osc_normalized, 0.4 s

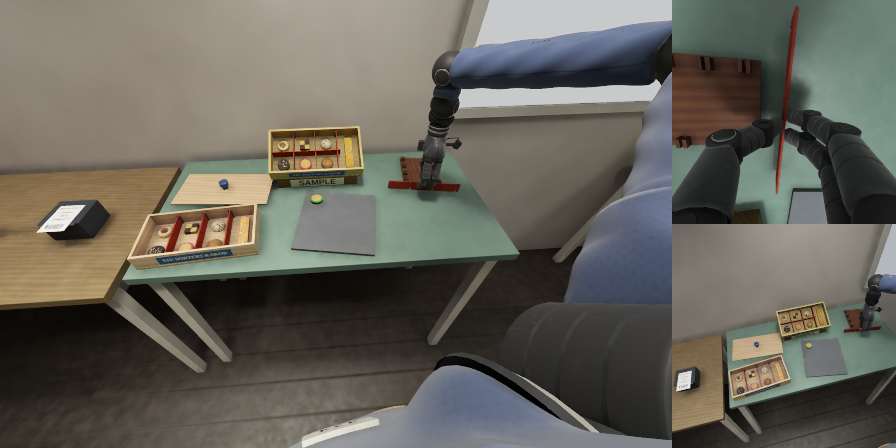R 693 -643 52, -6 3 -100, -88 48 7, 0, tips 0 -11 176, 15 10 177, -15 9 178. Base. Camera 129 -43 631, 63 -28 -72, -42 -91 0

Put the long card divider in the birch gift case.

[0.034, 0.246, 0.327, -0.005, -0.001, 0.013, 1.00, 0.000, 0.000, 0.000, 0.000, 0.000, 0.000, 0.000, 0.000, 0.000, 0.000, 0.000, 0.000]
